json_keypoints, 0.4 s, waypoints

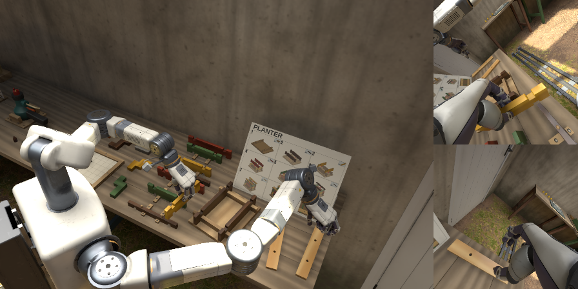R 748 -363 995, 0 0 -100, 41 -91 0, 54, tips 15 12 124, 24 81 125, 6 81 125, -10 40 66, -22 39 59. L 451 49 972, 0 1 -100, -30 95 1, 8, tips 15 -34 124, 24 -57 125, 6 -58 125, -10 -42 56, -22 -42 51. Base. Camera -14 -735 1994, 47 60 -64, 80 -60 2
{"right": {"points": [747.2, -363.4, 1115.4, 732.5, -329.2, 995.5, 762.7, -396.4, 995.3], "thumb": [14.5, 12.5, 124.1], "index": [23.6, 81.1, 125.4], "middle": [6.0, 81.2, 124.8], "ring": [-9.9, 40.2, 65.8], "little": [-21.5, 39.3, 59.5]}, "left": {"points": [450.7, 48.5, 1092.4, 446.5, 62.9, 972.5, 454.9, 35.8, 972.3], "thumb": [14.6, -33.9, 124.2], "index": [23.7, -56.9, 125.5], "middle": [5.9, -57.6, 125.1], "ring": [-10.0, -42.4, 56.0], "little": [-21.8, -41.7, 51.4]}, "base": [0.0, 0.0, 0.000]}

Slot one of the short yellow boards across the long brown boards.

{"right": {"points": [747.3, -363.5, 1115.7, 732.5, -329.1, 995.8, 762.9, -396.6, 995.5], "thumb": [14.7, 12.2, 124.1], "index": [23.6, 81.3, 125.5], "middle": [6.0, 81.3, 124.9], "little": [-21.0, 39.7, 58.8]}, "left": {"points": [468.6, 13.8, 1097.2, 461.2, 21.4, 977.3, 475.2, 7.2, 977.2], "thumb": [18.1, -58.2, 114.7], "index": [20.6, -43.5, 120.6], "middle": [5.2, -46.3, 119.4], "ring": [-10.2, -42.6, 55.6], "little": [-21.1, -40.8, 52.2]}}
